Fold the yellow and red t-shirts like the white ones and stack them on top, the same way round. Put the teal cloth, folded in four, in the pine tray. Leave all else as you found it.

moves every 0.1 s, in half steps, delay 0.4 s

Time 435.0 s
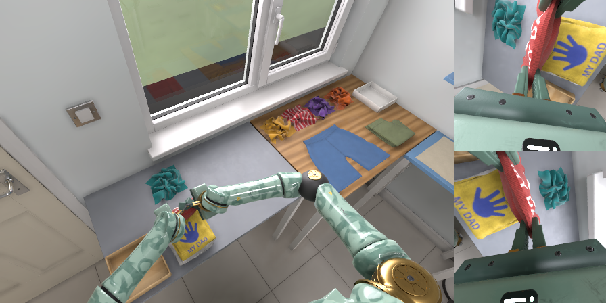C552 R478715350460585533457451576009e571658340 L458714336483586548555549433010e434661245

hold
hold
L501498499501498501500
hold
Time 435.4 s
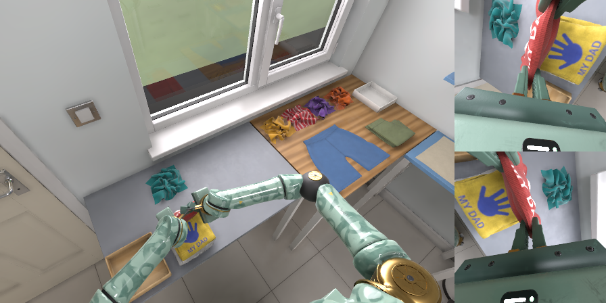C552 R479717348460586533457451576009e572659340 L459715334483586548555549433010e434662244

hold
hold
R504502496 L504504496
R507506493e501496501 L507506493
R509510490 L508510488
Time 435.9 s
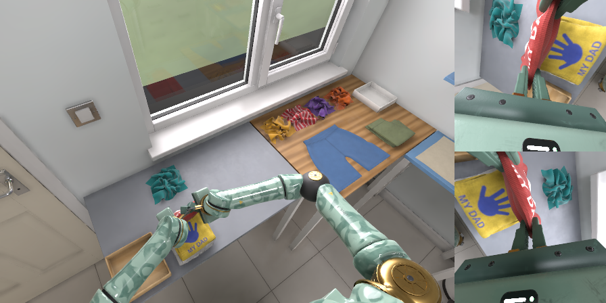C552 R479717348460586533457451576009e572659340 L459715334483586549556549433010e434662244

R511512485 L511512485
R513518482 L513518482
R513520482 L513518482503500500500
R513520482503502500500 L513520482e497508492
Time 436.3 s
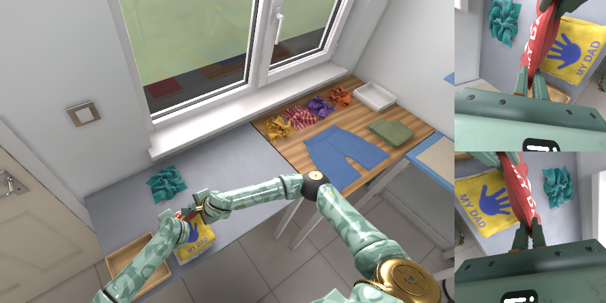C552 R480718347460586533457451576009e572659340 L460716334482586549556549433010e434662244

R515522481 L515524481e497504494
R515526481500500500500 L513526480e499500499
R515528481499500499500 L515528478e499496499
R513530480 L513528480499500499500e499494501
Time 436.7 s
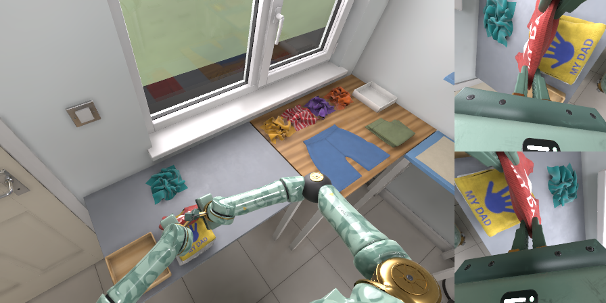C552 R483721344460586533457451576009e574660340 L463720330483585549556550434010e434664242

R513530480e503510497 L513530480e500494503
R512530481e500504500 L512530481499500499500e500496503
R511528485499500499500e497498500 L509528484e502498504
R508528485e497502500 L508530485499500499500e503502503
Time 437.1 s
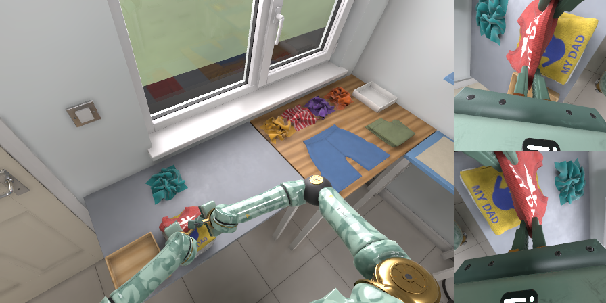C552 R486727340461586534457451576009e575663339 L466726326483585549556550434010e433664242

R508526488496498499500e499506499 L508528488499500499500e504506501
R507528490e500508497 L508528488496502499500e504508501
R505526491499500499500 L507524490e506510500
R505522491499500499500 L505522491499500499500e506510500
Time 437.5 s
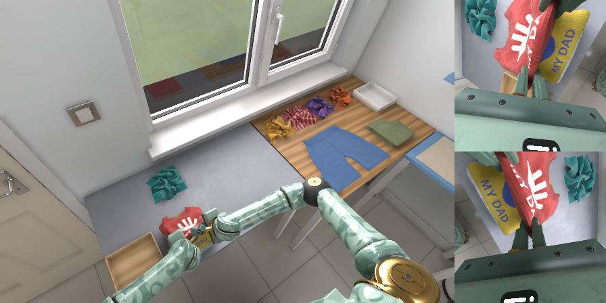C552 R488734336462586533457452576009e575665339 L468732323483586549556549433010e433664242

R504518493 L505520494499500499500
R504516496499500499500 L504516496
R501512499 L503512497
R501506499
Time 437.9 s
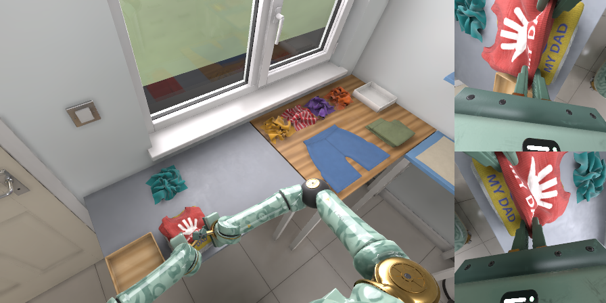C552 R490739334462587531456454577009e575666338 L470738321485587547556547432010e434665242

hold
hold
hold
hold
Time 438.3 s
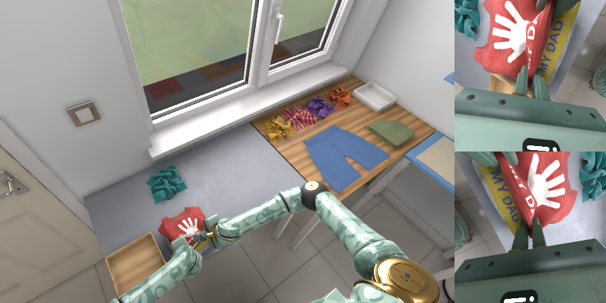C552 R490743334463588530456455577009e575668337 L470742320485588546556546431010e435667242

R500500497497500500510 L500500497497500497510
R503502494494498497511 L501500496496500496500
R504502493493498496500 L503500494493502496500
R504500493491498495507 L504500496491502495507
R504500493490498493500 L505500494488502492500
